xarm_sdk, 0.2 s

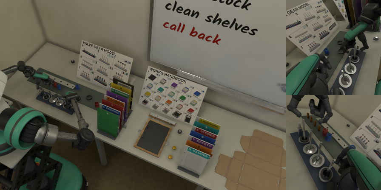R 437 -28 61, -20 23 -95, 83 56 -4, 32, tips 15 14 109, 15 80 110, 7 44 74, -10 40 66, -22 39 59. L 437 130 129, -27 -25 -93, -79 60 7, 33, tips 15 -14 109, 15 -79 110, 6 -44 74, -10 -40 66, -22 -39 59. Base. Camera -272 -937 1576, 54 25 -80, 46 -89 3
right.set_servo_cartesian([437.1, -28.1, 60.6, -177.6, -17.8, 123.2])
right.set_gripper_position(286)
right.move_thumb(15.5, 14.2, 108.6)
right.move_index(15.3, 79.6, 110.0)
right.move_middle(6.6, 43.5, 73.8)
right.move_ring(-9.7, 39.8, 65.7)
right.move_little(-21.5, 39.2, 59.4)
left.set_servo_cartesian([437.1, 130.3, 128.9, 175.9, -20.8, -125.7])
left.set_gripper_position(288)
left.move_thumb(15.3, -13.9, 108.7)
left.move_index(15.4, -79.3, 110.0)
left.move_middle(6.0, -43.5, 74.0)
left.move_ring(-10.3, -40.2, 65.6)
left.move_little(-21.5, -38.6, 59.1)
base.move(0.0, 0.0, 0.0)

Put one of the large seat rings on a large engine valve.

right.set_servo_cartesian([450.4, -57.1, 80.1, -177.9, -13.9, 117.5])
right.set_gripper_position(283)
right.move_thumb(15.5, 14.2, 108.8)
right.move_index(15.1, 79.5, 110.0)
right.move_middle(6.6, 43.3, 73.5)
right.move_ring(-9.8, 39.8, 65.8)
right.move_little(-21.4, 39.2, 59.4)
left.set_servo_cartesian([458.8, 90.5, 128.4, 175.7, -20.7, -130.1])
left.set_gripper_position(292)
left.move_thumb(15.4, -13.5, 109.1)
left.move_index(15.4, -79.4, 110.0)
left.move_middle(6.0, -43.6, 73.7)
left.move_ring(-10.4, -40.4, 65.5)
left.move_little(-21.3, -38.6, 59.1)
base.move(0.1, 0.2, 0.0)
